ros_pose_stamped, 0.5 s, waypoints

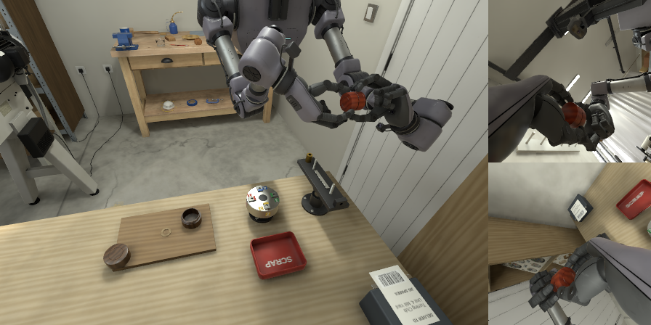R 591 -16 353, 5 100 -2, 65 -5 -76, 36, tips 16 21 125, 23 72 125, 5 72 125, -12 43 55, -28 41 50. L 591 16 348, 0 -100 0, 33 0 -94, 51, tips 15 -14 124, 24 -80 126, 5 -80 125, -11 -41 62, -27 -38 57. Base. Camera 1016 -390 600, -73 22 -65, 28 96 2
right_pose: {position: {x: 0.5908, y: -0.0163, z: 0.3534}, orientation: {x: -0.676, y: -0.233, z: -0.259, w: 0.649}}
right_gripper: {position: 0.0358}
right_thumb: {thumb_x: 0.0161, thumb_y: 0.0214, thumb_z: 0.1246}
right_index: {index_x: 0.0228, index_y: 0.0724, index_z: 0.1252}
right_middle: {middle_x: 0.0050, middle_y: 0.0720, middle_z: 0.1250}
right_ring: {ring_x: -0.0118, ring_y: 0.0430, ring_z: 0.0554}
right_little: {little_x: -0.0278, little_y: 0.0406, little_z: 0.0505}
left_pose: {position: {x: 0.5913, y: 0.0157, z: 0.3480}, orientation: {x: 0.120, y: 0.696, z: -0.697, w: 0.119}}
left_gripper: {position: 0.0508}
left_thumb: {thumb_x: 0.0152, thumb_y: -0.0143, thumb_z: 0.1244}
left_index: {index_x: 0.0235, index_y: -0.0803, index_z: 0.1255}
left_middle: {middle_x: 0.0050, middle_y: -0.0800, middle_z: 0.1253}
left_ring: {ring_x: -0.0115, ring_y: -0.0413, ring_z: 0.0624}
left_little: {little_x: -0.0272, little_y: -0.0379, little_z: 0.0571}
base: {forward: 0.0000, left: 0.0000, turn_left: 0.000}

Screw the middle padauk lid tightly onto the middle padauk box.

right_pose: {position: {x: 0.5890, y: -0.0154, z: 0.3504}, orientation: {x: -0.490, y: -0.500, z: -0.533, w: 0.475}}
right_gripper: {position: 0.0208}
right_thumb: {thumb_x: 0.0195, thumb_y: 0.0517, thumb_z: 0.1154}
right_index: {index_x: 0.0219, index_y: 0.0565, index_z: 0.1212}
right_middle: {middle_x: 0.0050, middle_y: 0.0581, middle_z: 0.1205}
right_ring: {ring_x: -0.0117, ring_y: 0.0430, ring_z: 0.0554}
right_little: {little_x: -0.0276, little_y: 0.0407, little_z: 0.0504}
left_pose: {position: {x: 0.5885, y: 0.0142, z: 0.3471}, orientation: {x: -0.204, y: 0.679, z: -0.674, w: -0.206}}
left_gripper: {position: 0.0499}
left_thumb: {thumb_x: 0.0148, thumb_y: -0.0145, thumb_z: 0.1244}
left_index: {index_x: 0.0234, index_y: -0.0799, index_z: 0.1257}
left_middle: {middle_x: 0.0050, middle_y: -0.0787, middle_z: 0.1253}
left_ring: {ring_x: -0.0114, ring_y: -0.0399, ring_z: 0.0661}
left_little: {little_x: -0.0273, little_y: -0.0375, little_z: 0.0591}
base: {forward: 0.0001, left: -0.0002, turn_left: 0.000}
